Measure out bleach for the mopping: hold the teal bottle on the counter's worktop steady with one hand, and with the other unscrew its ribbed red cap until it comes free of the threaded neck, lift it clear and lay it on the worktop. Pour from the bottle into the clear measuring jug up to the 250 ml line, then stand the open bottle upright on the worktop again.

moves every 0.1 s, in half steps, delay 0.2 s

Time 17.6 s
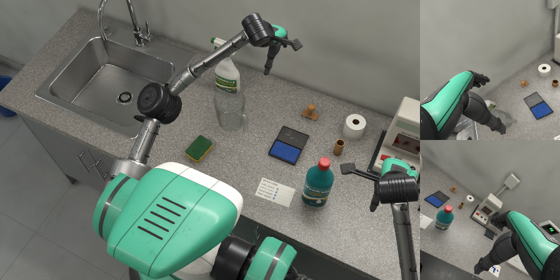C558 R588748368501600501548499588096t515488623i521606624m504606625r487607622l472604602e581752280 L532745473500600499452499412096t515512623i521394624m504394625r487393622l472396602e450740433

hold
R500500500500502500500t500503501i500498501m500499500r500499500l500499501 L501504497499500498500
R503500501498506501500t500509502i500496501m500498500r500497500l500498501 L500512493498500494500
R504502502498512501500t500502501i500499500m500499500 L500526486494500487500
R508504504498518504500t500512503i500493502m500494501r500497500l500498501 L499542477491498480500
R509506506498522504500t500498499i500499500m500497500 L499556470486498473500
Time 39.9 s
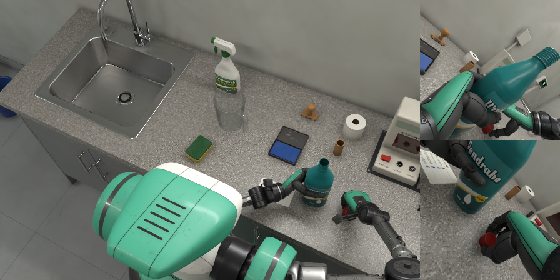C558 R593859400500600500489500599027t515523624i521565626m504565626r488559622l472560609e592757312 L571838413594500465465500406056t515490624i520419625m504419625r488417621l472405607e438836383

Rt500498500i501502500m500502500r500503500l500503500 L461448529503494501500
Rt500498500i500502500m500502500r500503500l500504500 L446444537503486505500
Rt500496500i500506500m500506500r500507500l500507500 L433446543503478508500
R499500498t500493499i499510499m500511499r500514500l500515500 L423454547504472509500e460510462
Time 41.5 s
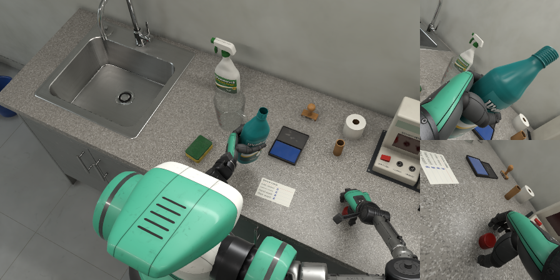C558 R593857400500600500489500599071t515504624i521590626m504589625r488589622l472591608e592756311 L513814454586525544543510410055t515490624i520419625m504419625r487417621l472405607e413838375

R494446492 L416504558512468521500
R499432484e489484449 L417508559513470523500e488498493
R502426474 L417510559513472523500
R504432471 L424510555512472521500
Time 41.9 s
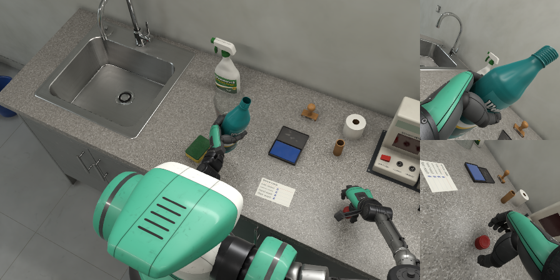C558 R593845397500600500489500599071t515504624i521590626m504589625r488590622l472591608e591753304 L496816466571531563558524422055t515490624i520419625m504419625r487417621l472405607e409838375

R506442469e485522435 L427510550511474519500
R506454474e487506460 L430512550511474519500
R506464481e489490473 L428514554510474522500
R504478488e493488486 L431518555512474525500
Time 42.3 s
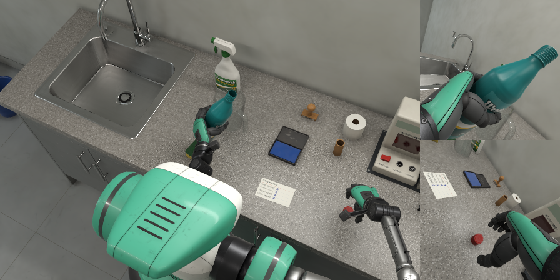C558 R594834392500600500489500599071t515504624i521590626m504589625r488590622l472591608e588756291 L481819477555534577567538436055t515490624i520419625m504419625r487417621l472405607e407837375

L436522551512474528500
L441524545511476531500
L446524542510476532500
L451528541510476532500e495492525
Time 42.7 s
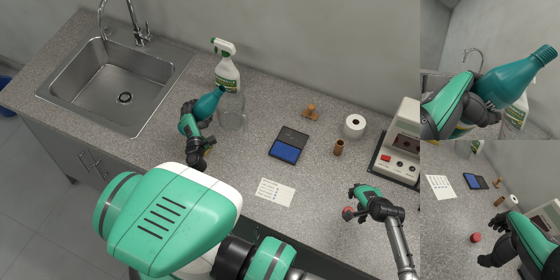C558 R595832391500600500489500599071t515504624i521590626m504589625r488590622l472591608e587754289 L467823488534535587567556451055t515490624i520419625m504419625r487417621l472406607e405837379

L452530540510478532500
L457524537508480533500m501513496l499500500
L461522529505484535500t500457489l500503501
L472508519502488538500
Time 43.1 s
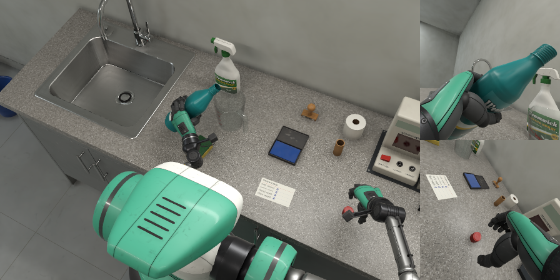C558 R595832391500600500489500599071t515504624i521590626m504589625r488590622l472591608e587754289 L458829496516534593560571464055t516490624i520419625m504419625r487417621l472406607e405835384

R501498497 L481498511497494538500l500502501
L489486502495496539500
L493478497494498541500
L496474498493500539500
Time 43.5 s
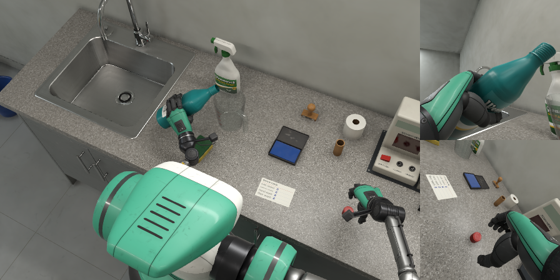C558 R595832391500600500489500599071t515504624i521590626m504589625r488590622l472591608e587754289 L453830499501536593542584467055t517490624i520419625m504420625r487418621l472410609e402834386

L496472498493500536500
L498480497495500528500
L498484497496500519500t498457489i501524496r500507500
L499490498
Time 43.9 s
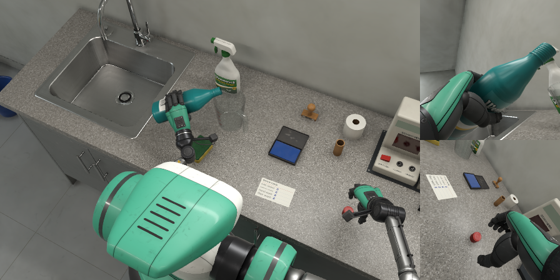C558 R595832390500600500489500599071t515504624i521590626m504589625r488590622l472591608e587754289 L452825499492539592521591464055t517490624i520419625m504420625r487418621l472409609e399833387

hold
hold
L502496499499500503500
hold
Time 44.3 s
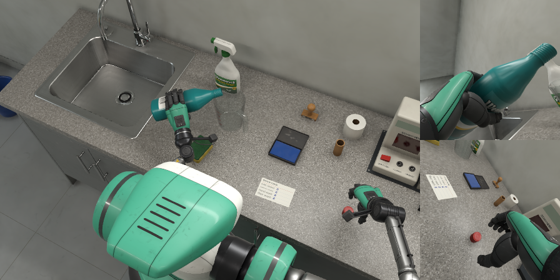C558 R595832390500600500489500599071t515504624i521590626m504589625r488590622l472591608e587754289 L452825499491539592518591463055t516490624i521419625m504420625r487418622l472409609e398833387

L501494497499500506500t497457489r501507499l501500500
L501488497498498511500
L501484497496498519500
L503482498496498522500
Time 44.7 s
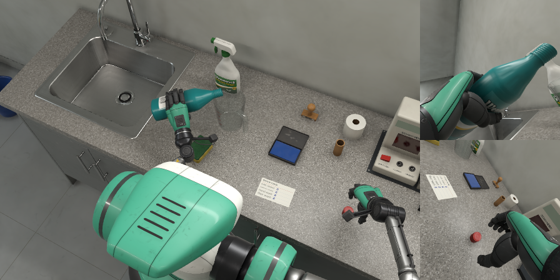C558 R595832390500600500489500599071t515504624i521590626m504589625r488590622l472591608e587754289 L452824499488539591513592463055t516490624i521419625m504420625r488418622l473409608e398832387

L503482498496498519500t503454487i499526495m500514497r500506499l499502501
L503480498496498519500
L502484499497498517500
hold
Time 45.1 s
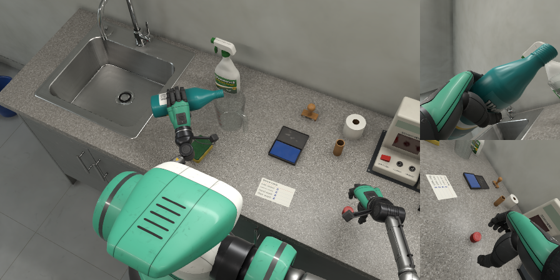C558 R595832390500600500489500599071t515504624i521590626m504589625r488590622l472591608e587754289 L452821499482539590502592461055t518490624i520419625m504420625r487418621l472410609e398832389

L501496497
L501496497
hold
hold
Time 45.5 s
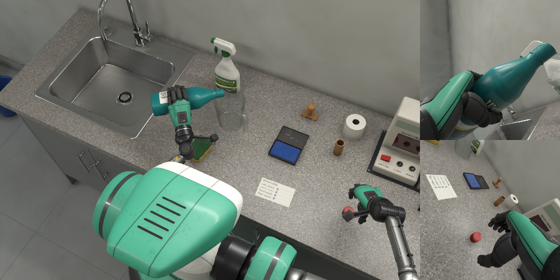C558 R595832390500600500489500599071t515504624i521590626m504589625r488590622l472591608e587754289 L452820498480539590499592460055t518490624i520419625m504420625r487418621l472410609e397832389

hold
L501496497499500498500
hold
hold
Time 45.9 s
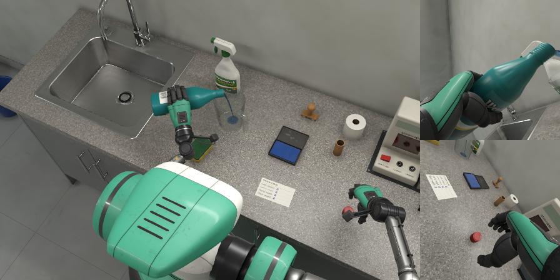C558 R595832390500600500489500599071t515504624i521590626m504589625r488590622l472591608e587754289 L452820498480539590499592460055t518490624i520419625m504420625r487418621l472410609e397832389

hold
hold
L501492497501500504500
L501486497500500507500
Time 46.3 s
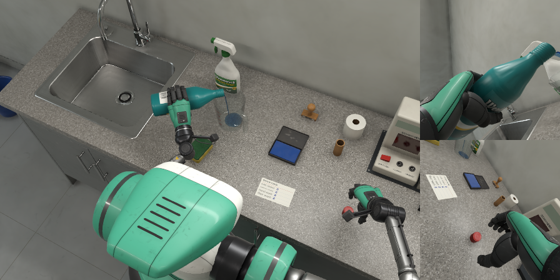C558 R595832390500600500489500599071t515504624i521590626m504589625r488590622l472591608e587754289 L452820498480539590500592460055t518490624i520419625m504420625r487418621l472410609e397832389

L502488499499500506500
hold
hold
hold
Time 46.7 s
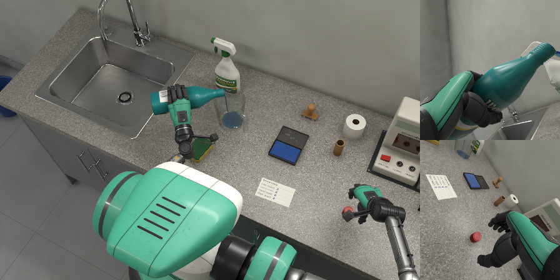C558 R595832390500600500489500599071t515504624i521590626m504589625r488590622l472591608e587754289 L453819498479538590497592460055t518490624i520419625m504420625r487418621l472410609e397832389

hold
L501492497498500504500
L501486497498500508500
hold
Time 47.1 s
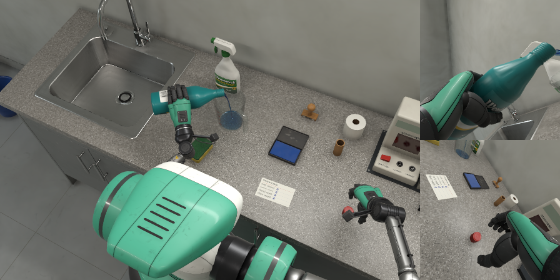C558 R595832390500600500489500599071t515504624i521590626m504589625r488590622l472591608e587754289 L453818498479539590496591460055t518490624i520419625m504420625r487418621l472410609e397832389

hold
hold
hold
L502492499498500504500
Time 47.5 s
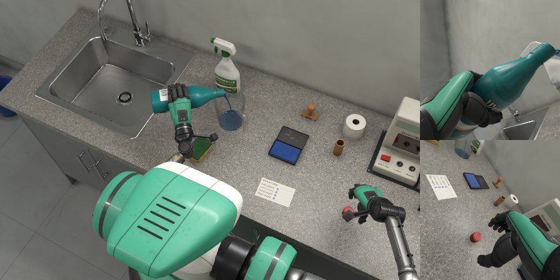C558 R595832390500600500489500599071t515504624i521590626m504589625r488590622l472591608e587754289 L453817498478538590493591460055t518490624i520419625m504420625r487418621l472410609e397831390

L502486499497500507500
L502486499499500506500
hold
hold
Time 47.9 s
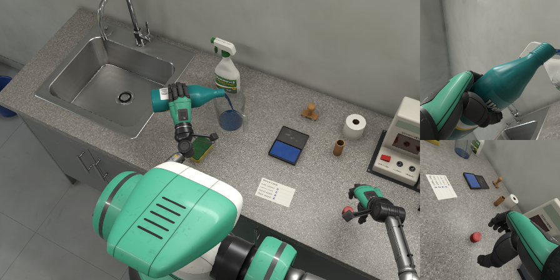C558 R595832390500600500489500599071t515504624i521590626m504589625r488590622l472591608e587754289 L453816498476538589490591459055t518490624i520419625m504420625r487418621l472410609e397831390

hold
hold
hold
hold
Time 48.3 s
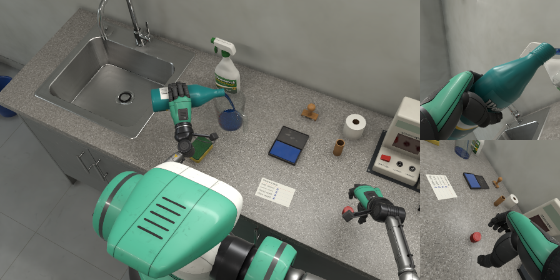C558 R595832390500600500489500599071t515504624i521590626m504589625r488590622l472591608e587754289 L453816498476538589490591459055t518490624i520419625m504420625r487418621l472410609e397831390

hold
L499504498499500496500
L499508498500500493500
hold
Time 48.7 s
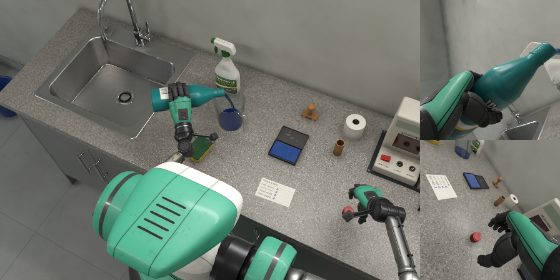C558 R595832390500600500489500599071t515504624i521590626m504589625r488590622l472591608e587754289 L453816498477538589491591459055t518490624i520419625m504420625r487418621l472410609e397831390

L499500498501500497500
hold
hold
hold
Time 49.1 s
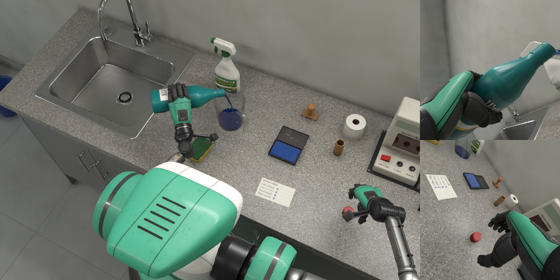C558 R595832390500600500489500599071t515504624i521590626m504589625r488590622l472591608e587754289 L453817498478539590493591459055t518490624i520419625m504420625r487418621l472410609e397831390

hold
hold
hold
hold
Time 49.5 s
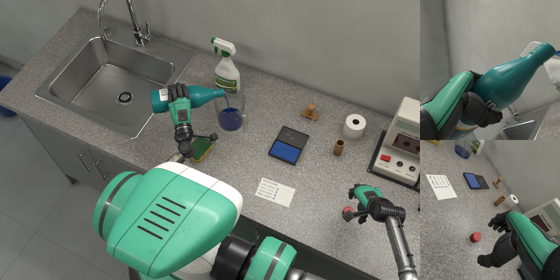C558 R595832390500600500489500599071t515504624i521590626m504589625r488590622l472591608e587754289 L453817498478538590493591459055t518490624i520419625m504420625r487418621l472410609e397831390

hold
L502496499
L502494499499500503500e495496506
hold
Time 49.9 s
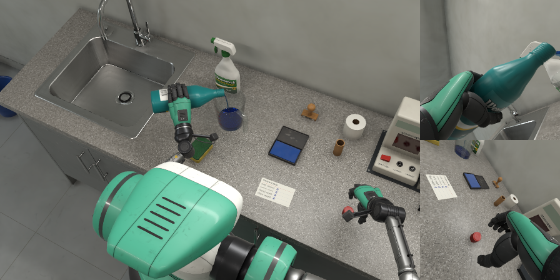C558 R595832390500600500489500599071t515504624i521590626m504589625r488590622l472591608e587754289 L453817498478538590493591459055t518490624i520419625m504420625r487418621l472410609e397831390

hold
hold
hold
L501494497499500503500
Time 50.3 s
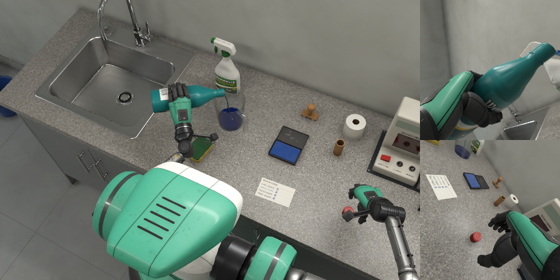C558 R595832390500600500489500599071t515504624i521590626m504589625r488590622l472591608e587754289 L453817498477538590492591459055t518490624i520419625m504420625r487418621l472410609e396831391

L502490499
L502492499499500503500
hold
hold
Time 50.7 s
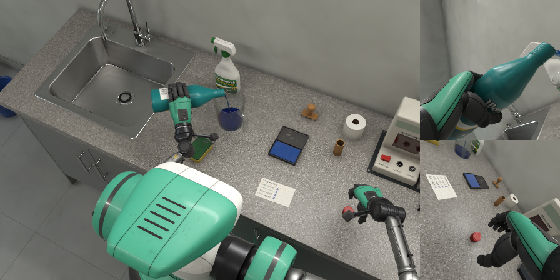C558 R595832390500600500489500599071t515504624i521590626m504589625r488590622l472591608e587754289 L453816498476538589490591459055t518490624i520419625m504420625r487418621l472410609e396831391

hold
hold
L499496498498500501500
hold
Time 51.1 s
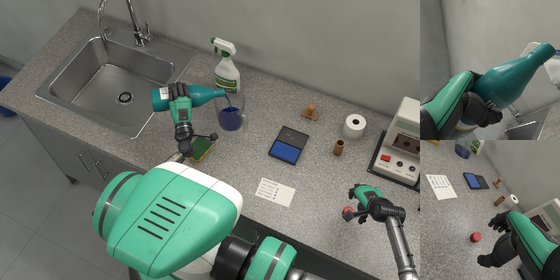C558 R595832390500600500489500599071t515504624i521590626m504589625r488590622l472591608e587754289 L453816498476538589490591459055t518490624i520419625m504420625r487418621l472410609e396831391

hold
L502496499
hold
hold
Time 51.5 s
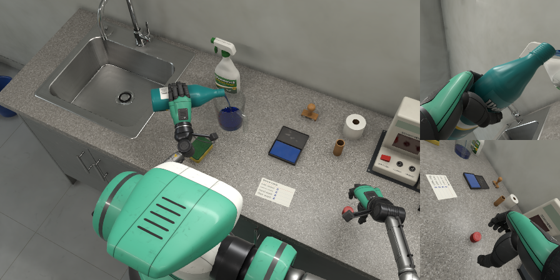C558 R595832390500600500489500599071t515504624i521590626m504589625r488590622l472591608e587754289 L453816498476538589489590458055t518490624i520419625m504420625r487418621l472410609e396831391

hold
L499498498
hold
hold
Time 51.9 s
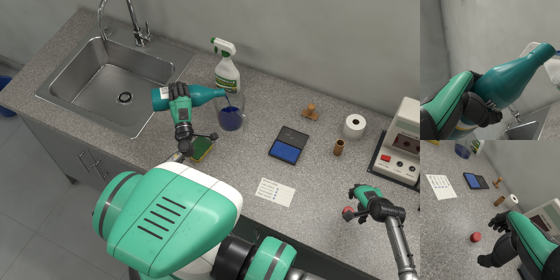C558 R595832390500600500489500599071t515504624i521590626m504589625r488590622l472591608e587754289 L453815498476538589489590458055t518490624i520419625m504420625r487418621l472410609e396831391

hold
hold
hold
hold
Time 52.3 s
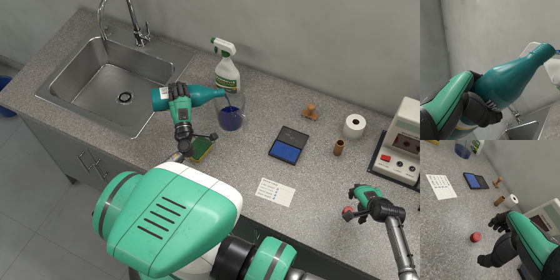C558 R595832390500600500489500599071t515504624i521590626m504589625r488590622l472591608e587754289 L453815498476538589489590458055t518490624i520419625m504420625r487418621l472410609e396831391

hold
hold
hold
hold
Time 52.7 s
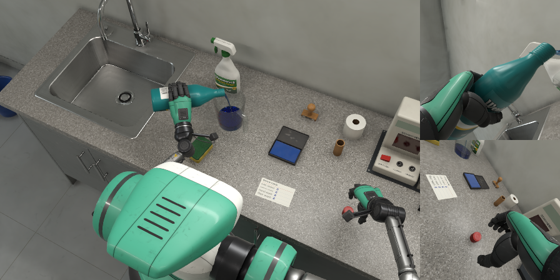C558 R595832390500600500489500599071t515504624i521590626m504589625r488590622l472591608e587754289 L453815498476538589489590458055t518490624i520419625m504420625r487418621l472410609e396831391

hold
hold
hold
hold
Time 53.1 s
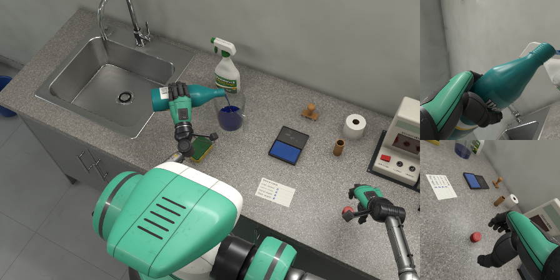C558 R595832390500600500489500599071t515504624i521590626m504589625r488590622l472591608e587754289 L453815498476538589489590458055t518490624i520419625m504420625r487418621l472410609e396831391

L502496499499500503500
hold
hold
hold
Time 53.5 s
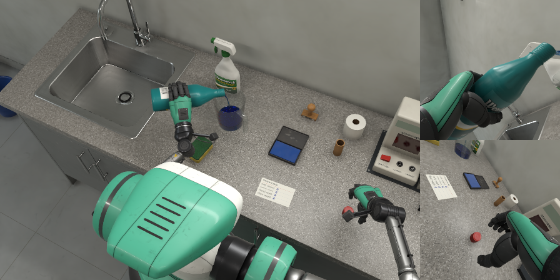C558 R595832390500600500489500599071t515504624i521590626m504589625r488590622l472591608e587754289 L453815498476538589488590458055t518489624i520419625m504420625r487418621l472410609e396831391

hold
L496516498503500486500
L494534499505500472500
L494542499505500465500
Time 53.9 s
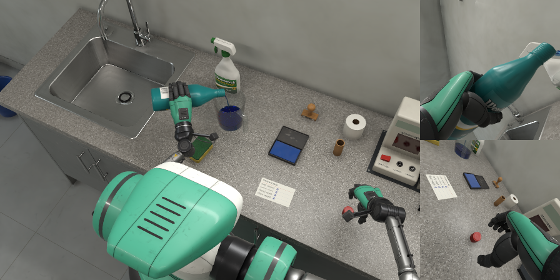C558 R595832390500600500489500599071t515504624i521590626m504589625r488590622l472591608e587754289 L453816498477538589491591459055t518489624i520419625m504420625r487418621l472410609e396831391

L497538499505500465500
L497534499505500465500
L496532498505500468500
L499518498503500479500
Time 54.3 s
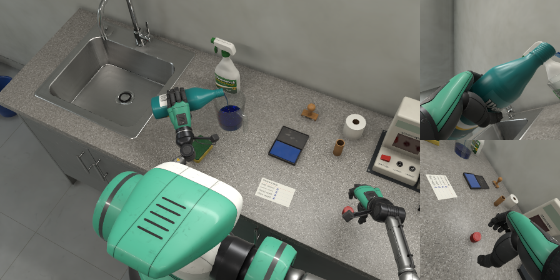C558 R595832390500600500489500599071t515504624i521590626m504589625r488590622l472591608e587754289 L452824498486539591513592462055t518489624i520419625m504420625r487418621l472410609e399833388

hold
hold
L499498498
hold
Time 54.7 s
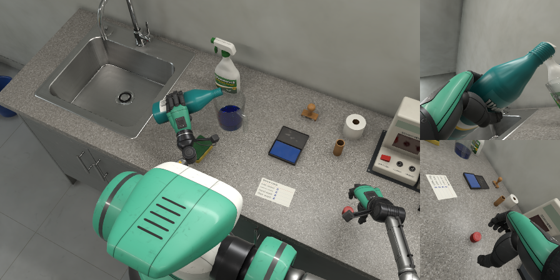C558 R595832390500600500489500599071t515504624i521590626m504589625r488590622l472591608e587754289 L452827498490539591522591464055t518489624i520419625m503420625r487418621l472410609e400833387

hold
hold
hold
hold
